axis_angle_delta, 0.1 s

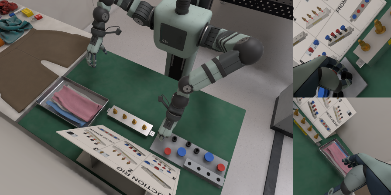R 430 -247 176, -1 0 -100, 100 1 -1, 81, tips 12 -11 103, 18 88 105, 4 90 105, -11 90 102. L 561 187 34, 1 0 -100, -100 -2 -1, 15, tips 13 -25 104, 19 -53 105, 5 -51 105, -8 -36 47. Base. Camera 832 267 802, -45 -27 -85, -51 86 -1

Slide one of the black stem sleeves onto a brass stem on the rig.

right position: 0.0 0.0 0.0; thumb: 0.0 0.0 0.0; index: 0.0 0.1 -0.1; middle: 0.0 0.0 0.0; ring: 0.0 0.0 0.0
left position: 0.2 -1.1 2.3; gripper: 0.0; thumb: 0.1 -1.4 -0.4; index: -0.1 0.6 -0.2; middle: 0.0 0.8 -0.3; ring: 0.0 0.0 0.0
base: 0.0 0.0 0.0
